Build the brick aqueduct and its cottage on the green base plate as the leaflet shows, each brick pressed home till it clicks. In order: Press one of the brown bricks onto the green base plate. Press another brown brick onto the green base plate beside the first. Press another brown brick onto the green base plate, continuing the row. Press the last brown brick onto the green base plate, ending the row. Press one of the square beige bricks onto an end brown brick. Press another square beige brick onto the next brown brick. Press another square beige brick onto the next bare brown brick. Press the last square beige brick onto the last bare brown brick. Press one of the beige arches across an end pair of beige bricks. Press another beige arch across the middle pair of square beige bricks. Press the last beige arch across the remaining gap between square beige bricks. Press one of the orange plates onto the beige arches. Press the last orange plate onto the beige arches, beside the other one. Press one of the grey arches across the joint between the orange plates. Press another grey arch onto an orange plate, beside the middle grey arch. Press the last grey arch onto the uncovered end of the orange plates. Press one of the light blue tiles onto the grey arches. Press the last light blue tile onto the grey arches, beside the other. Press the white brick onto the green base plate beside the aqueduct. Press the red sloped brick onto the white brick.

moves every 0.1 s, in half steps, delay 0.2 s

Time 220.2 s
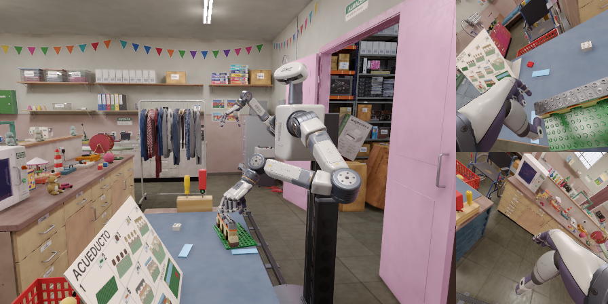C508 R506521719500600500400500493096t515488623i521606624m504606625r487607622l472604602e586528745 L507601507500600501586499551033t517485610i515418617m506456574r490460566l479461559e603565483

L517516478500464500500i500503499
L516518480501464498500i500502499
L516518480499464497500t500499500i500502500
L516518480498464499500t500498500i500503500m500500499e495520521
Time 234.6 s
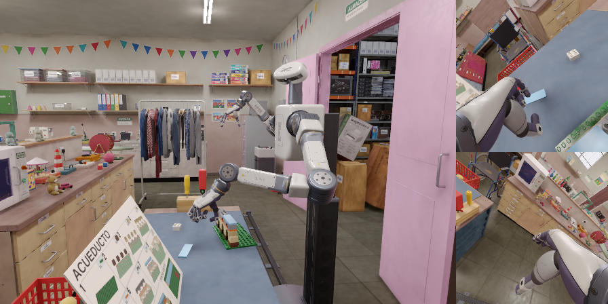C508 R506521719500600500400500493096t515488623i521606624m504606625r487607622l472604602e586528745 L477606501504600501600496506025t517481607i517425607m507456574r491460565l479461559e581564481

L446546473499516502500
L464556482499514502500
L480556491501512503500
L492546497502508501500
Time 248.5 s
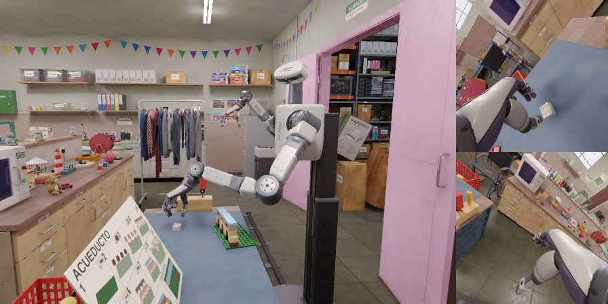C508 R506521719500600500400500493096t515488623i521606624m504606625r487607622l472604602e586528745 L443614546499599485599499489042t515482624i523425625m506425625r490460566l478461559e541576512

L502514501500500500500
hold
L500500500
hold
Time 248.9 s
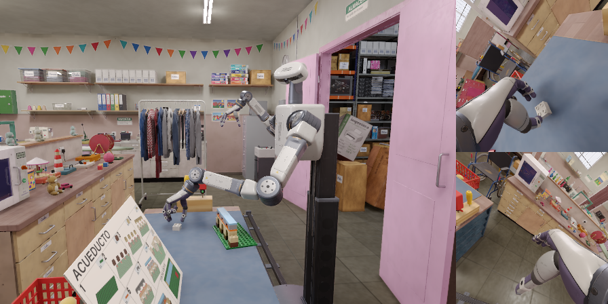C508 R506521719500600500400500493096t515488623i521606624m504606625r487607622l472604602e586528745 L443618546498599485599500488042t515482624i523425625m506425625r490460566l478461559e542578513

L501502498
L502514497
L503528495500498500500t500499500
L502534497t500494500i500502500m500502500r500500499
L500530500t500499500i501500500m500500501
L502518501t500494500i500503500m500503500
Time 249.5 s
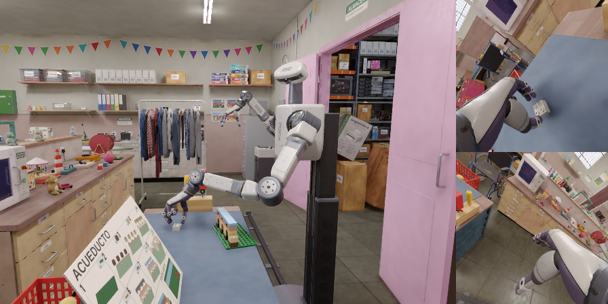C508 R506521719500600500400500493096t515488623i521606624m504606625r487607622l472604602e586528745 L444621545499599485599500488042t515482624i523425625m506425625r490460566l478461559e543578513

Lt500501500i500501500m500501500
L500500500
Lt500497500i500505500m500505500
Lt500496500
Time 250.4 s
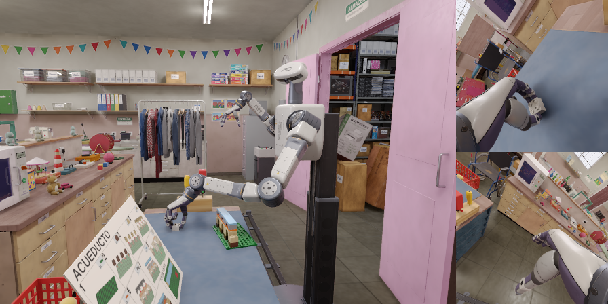C508 R506521719500600500400500493096t515488623i521606624m504606625r487607622l472604602e586528745 L444625545499599485599500489029t515476624i524432626m506432626r490460566l478461559e544579514

Lt502481495i499508498m500508497r500500497l501500497
Lt501482495i499509498m500509497r500500497
Lr500500497l501499498
Lm499509497r500500497l501499498
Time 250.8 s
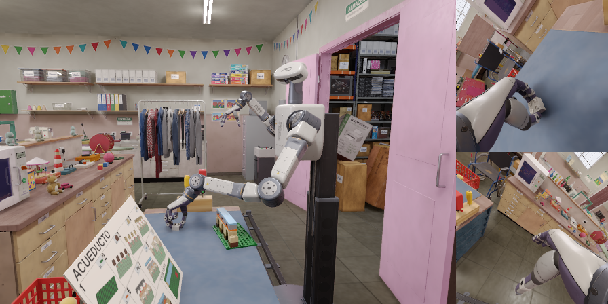C508 R506521719500600500400500493096t515488623i521606624m504606625r487607622l472604602e586528745 L444625545499599485599500489027t516474624i524432625m507432625r490460563l479461557e544579514

Lr500500497l500500498
Ll500500498
L500496500r500499497l500500498
L502476501500504500500
L504452501500508500500l500499498
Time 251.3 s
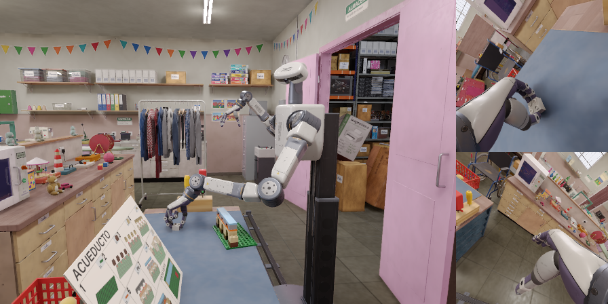C508 R506521719500600500400500493096t515488623i521606624m504606625r487607622l472604602e586528745 L444625545499599485599500489027t515474624i523432625m506432625r490460559l479460554e544579514

L517438500500516500500
L534434499500524500500r499499499
L557438498500528500500e529478440
L576444499500532500500
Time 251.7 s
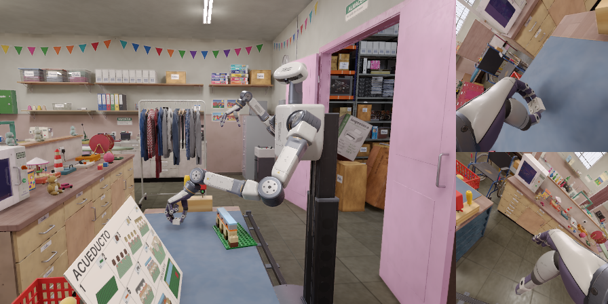C508 R506521719500600500400500493096t515488623i521606624m504606625r487607622l472604602e586528745 L445617545497599485598500482027t515474624i523432625m506432625r490459557l478459552e544577511

L592452500499536497500r500498499
L601456501499538497500
L607460500501538498500
L607462500501538498500
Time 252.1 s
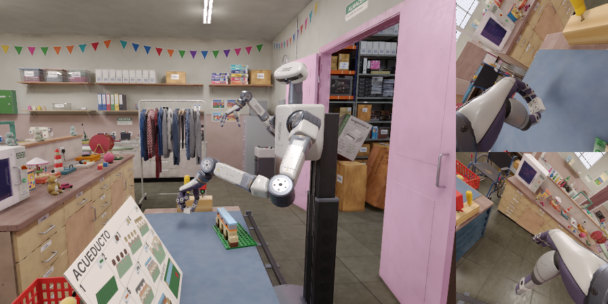C508 R506521719500600500400500493096t515488623i521606624m504606625r487607622l472604602e586528745 L460605545494599486592500460027t515474624i523432625m506432625r490458556l478459551e553573497

L607464500499538497500
L604464501501536498500
L597470501501534498500
L588480499501532498500
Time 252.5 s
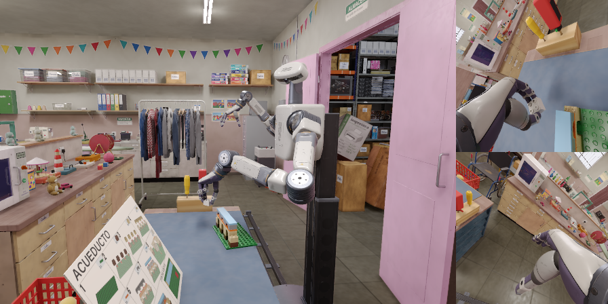C508 R506521719500600500400500493096t515488623i521606624m504606625r487607622l472604602e586528745 L483596545490599487577499436027t515474624i523432625m506432625r490457556l478459551e566564483

L575496500499526497500
L565514501499524497500
L549534499501522498500
L536552498501522498500
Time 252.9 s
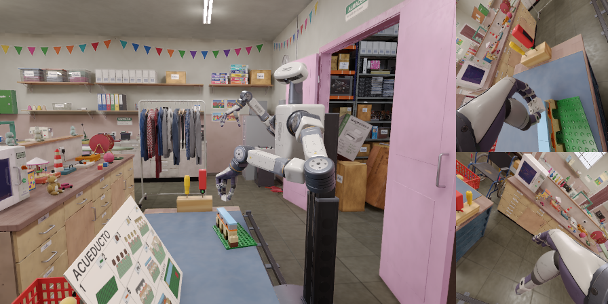C508 R506521719500600500400500493096t515488623i521606624m504606625r487607622l472604602e586528745 L501592546488599490561499421027t515474624i523432625m506432625r490457556l478459551e578551473

L521572497501526498500
L510586500501530498500
L504586501501528498500
L500578500500524500500
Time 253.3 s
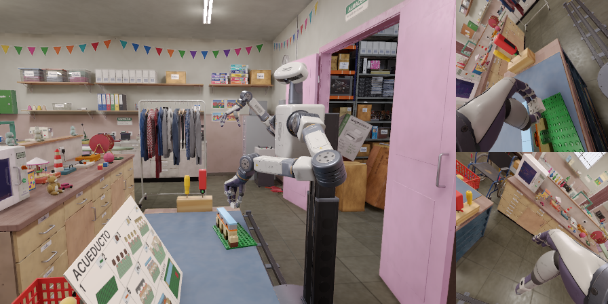C508 R506521719500600500400500493096t515488623i521606624m504606625r487607622l472604602e586528745 L510602545487599492546499411027t515474624i523432625m506432625r490457556l478459551e583547471

L500558500500516500500
L500540500500508500500
L500520500
L500510500
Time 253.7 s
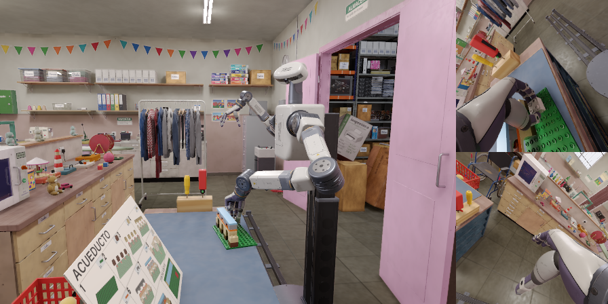C508 R506521719500600500400500493096t515488623i521606624m504606625r487607622l472604602e586528745 L510619546487599495530499405027t515474624i523432625m506432625r490457556l478459551e582554474

hold
hold
L500500500
hold
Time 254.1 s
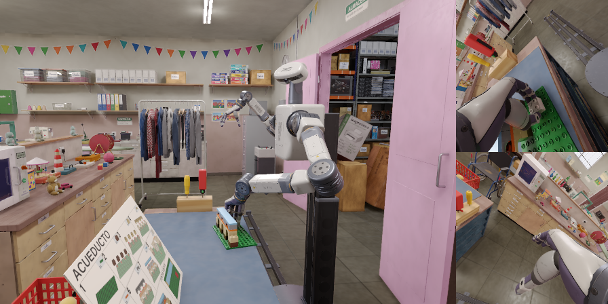C508 R506521719500600500400500493096t515488623i521606624m504606625r487607622l472604602e586528745 L510622546487599495529499404027t515474624i523432625m506432625r490457556l478459551e582555475

hold
L501502503
L499506504501500498500
L499508504
L499506502
L500508500
L500510500
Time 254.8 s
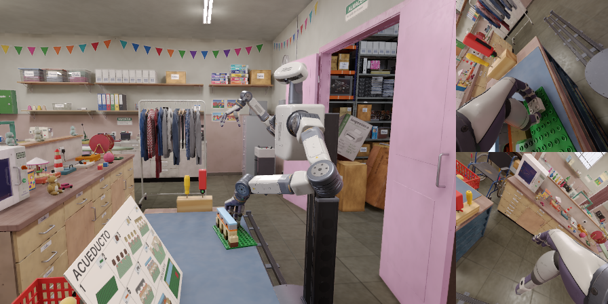C508 R506521719500600500400500493096t515488623i521606624m504606625r487607622l472604602e586528745 L510623546488599495529499404027t515474624i523432625m506432625r490457556l478459551e582556475

hold
hold
hold
L501514498t501479494i499511497m500510497
L501520498t502470489i498515495m500514495
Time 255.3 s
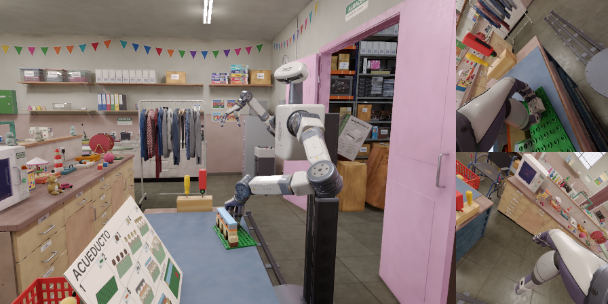C508 R506521719500600500400500493096t515488623i521606624m504606625r487607622l472604602e586528745 L510623546487599495529499404027t515474624i523432625m506432625r490457556l478459551e582556476

L501522498t503468488i498516495m500515494
L501522498
Lt504467488m499515494l500499500
hold
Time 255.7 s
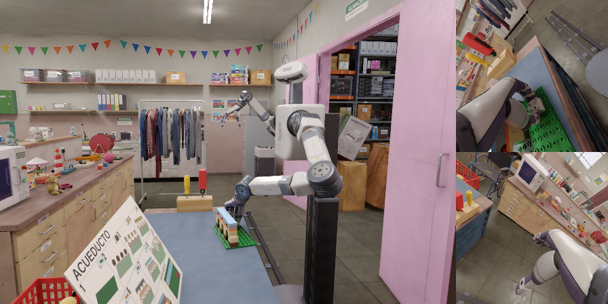C508 R507521720500600500400500493096t515488623i521606624m504606625r487607622l472604602e586528745 L510624547487599496529500404026t514474624i523433624m507433625r490457556l478459551e582557476

hold
hold
L499526497
L499530497
hold
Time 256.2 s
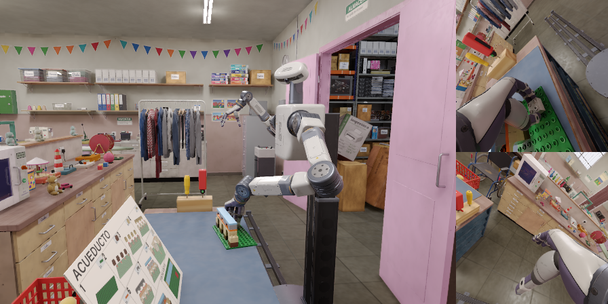C508 R507521720500600500400500493096t515488623i521606624m504606625r487607622l472604602e586528745 L510624547487599496529500404026t514474624i523434624m506434624r490457556l478458551e582557476

L501530496
L501530496498502496500
hold
hold
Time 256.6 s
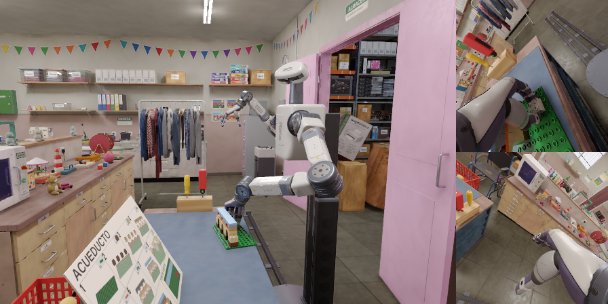C508 R507521720500600500400500493096t515488623i521606624m504606625r487607622l472604602e586528745 L510624547487599496529500404026t514475624i523434624m506434624r490457556l478458551e582557476

L501516496t503474491i499511497m500511496
L501504496t501491498i500504499m500504499
L501502498t500502500i500499500m500499500
L501500498t500504500i500498500m500498500
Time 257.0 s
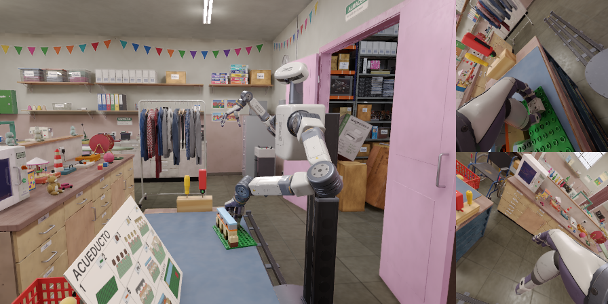C508 R507521720500600500400500493096t515488623i521606624m504606625r487607622l472604602e586528745 L510624547488599496528500404026t515474624i523434624m506433624r490457556l478458551e582557476

L501490498t500505500i500496500m500496500
L501476498
L500468500
L497470501t500493500i501504501m500505500r500503511l501503509
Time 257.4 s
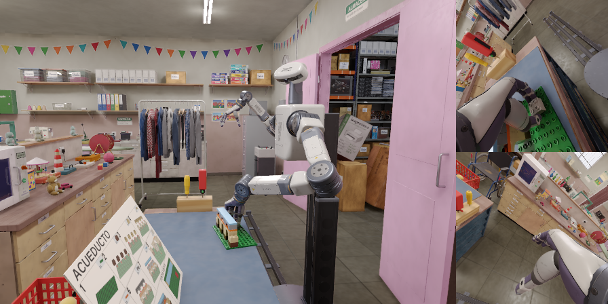C508 R506521719500600500400500493096t515488623i521606624m504606625r487607622l472604602e586528745 L510623546488599495528499404034t515479624i523430625m506430625r490457556l478458551e582556475

L497484501501500496500t500487500i500509501m500511500
L499496502504500491500i500510500
L499502502505500489500t501492498i499503499m500503499r500500502l500500501
L497502501505500489500t502482494i499508497m499508497r500500497l500500498
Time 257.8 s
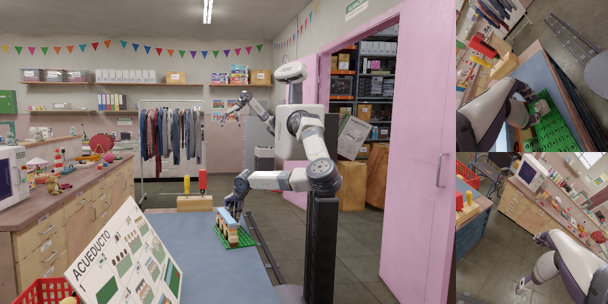C508 R506521719500600500400500493096t515488623i521606624m504606625r487607622l472604602e586528745 L510618546490599496528499404021t515471624i524435626m506436625r490460565l479461559e581554474

L496502499503500488500t503473489i498513496m499513495l501500497
L497504501502500489500t503476490i499513496m499513495r500500497
L497506501502500494500t501488495m500507497r500500497l501499497
L500510500t498515506i501496502m501492504r500500502l500500502
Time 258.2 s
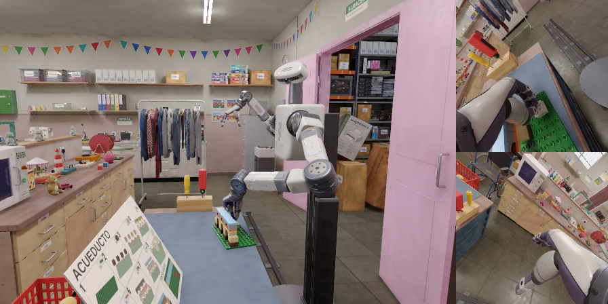C508 R506521719500600500400500493096t515488623i521606624m504606625r487607622l472604602e586528745 L510618547498600499528499404000t516452619i522444623m506447622r490460563l479461557e579555475

L500514500r500499503l499500503
L500518500l500500505
L498518499r500500502
L499520497i500497501l500500502
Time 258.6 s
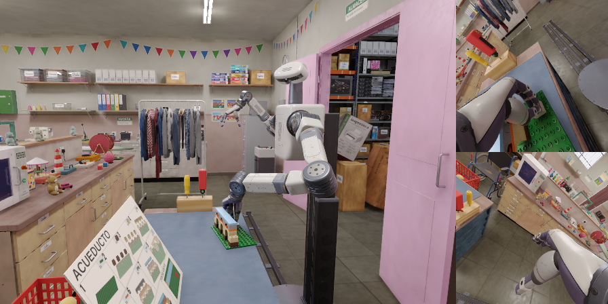C508 R506521719500600500400500493096t515488623i521606624m504606625r487607622l472604602e586528745 L510620547500600500528500404006t515463624i523442624m506442625r490459565l479461558e578557476

Li501495502m500497501
L499520494t501501500m500496502
Li501493503m500495502l500500499
Li501492503
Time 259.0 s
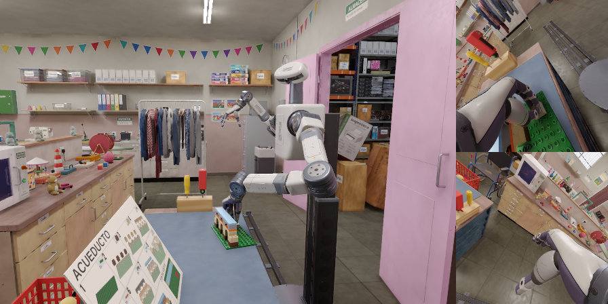C508 R507521720500600500400500493096t515488623i521606624m504606625r487607622l472604602e586528745 L510620548499600501528501404008t514466624i523444624m506442624r490460566l478461561e578557476

Li501491503m500494503
hold
L499516494t501503500i501487503m501492503
L499494497t501504500i501486503m501491503
L502470501t500503500i501486503
L499458504t500501500i500498500m500496501
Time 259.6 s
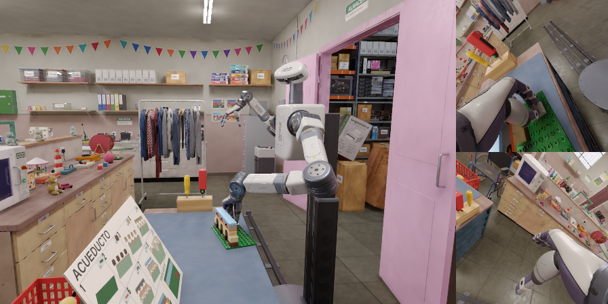C508 R507521720500600500400500493096t515488623i521606624m504606625r487607622l472604602e586528745 L510620547499600500528500404013t515468624i523440625m506439625r490460566l478461560e578557476

L501462503t500499500i500506499m500503499
L502478501m500505498
Li500505499
hold
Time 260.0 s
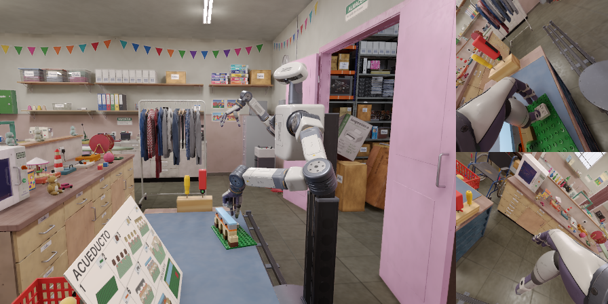C508 R506521719500600500400500493096t515488623i521606624m504606625r487607622l472604602e586528745 L510613548500600500528500404020t516469624i524434626m507435626r490460566l478461560e578554475

hold
hold
hold
L502500501
